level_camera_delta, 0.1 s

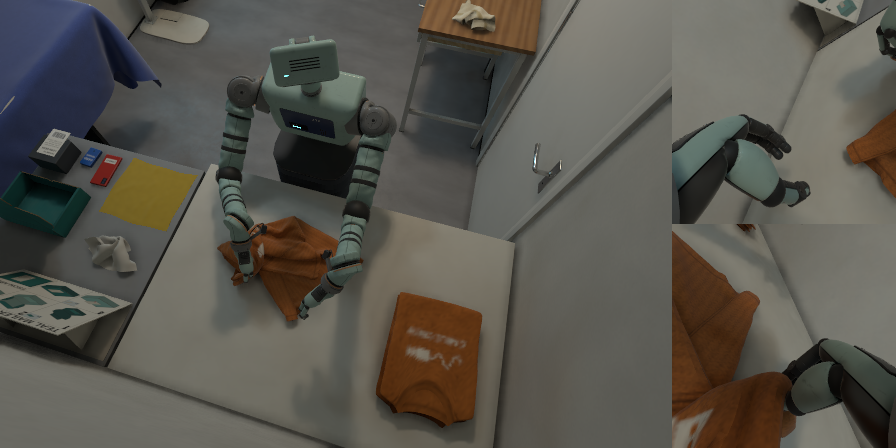R -280 1252 389, -13 98 -14, 20 -12 -97, 1, tips 10 30 105, 18 41 105, 3 45 106. L -60 1146 259, -8 99 -14, 76 15 63, 39, tips 13 -15 104, 18 -65 105, 3 -68 105. Base. Camera 1315, 1 91 42, 100 -1 0

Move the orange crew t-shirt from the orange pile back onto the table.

R500500500500500500499t510546470i497473482m502483490 L481520504499505495506t500504500i500498500m500499500 B500500500
